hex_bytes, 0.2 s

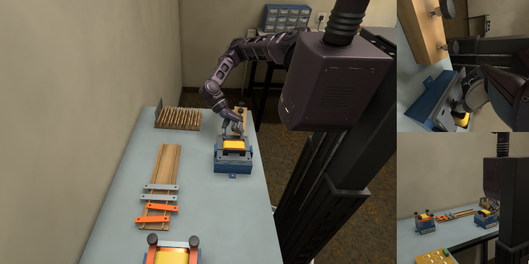R 136 575 622, -3 74 -67, 100 0 -5, 29, tips 13 11 105, 13 66 106, 5 38 53, -9 36 47, -18 35 43. Base. Camera 662, 0 66 75, 100 -1 0

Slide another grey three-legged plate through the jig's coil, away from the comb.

7D07FF7ED8028738009DE80080080080080080080080080E8047FA811800800800800800800
